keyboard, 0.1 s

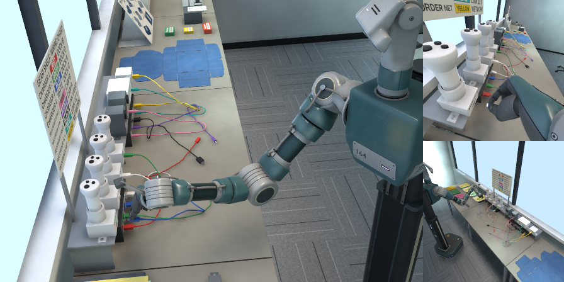R -282 1001 1089, -48 88 0, 0 0 100, 0, tips 13 41 123, 17 53 124, 7 46 62, -10 44 56, -22 42 51. Base. Camera 1168, -3 57 82, 100 5 0

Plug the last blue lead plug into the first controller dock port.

> d5 f5 w1 q1
